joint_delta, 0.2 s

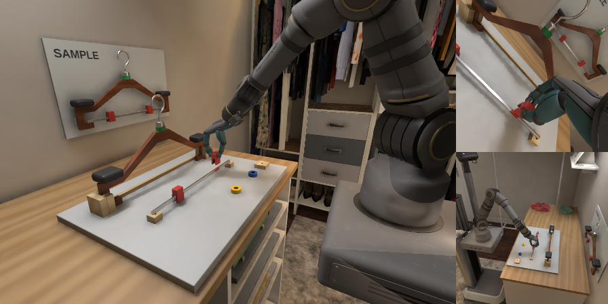R joints -42 24 -57 118 72 25 -69, 513 -38 931, 1 0 -100, 100 2 1, 14, tips 12 25 104, 17 51 105, 3 51 105. Torso joints 531. Base. Camera 163 520 1166, 45 -83 -33, -88 -48 0

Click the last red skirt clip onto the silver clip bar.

R538510541510560493435486t501510497i500493498m500496498 B500500500
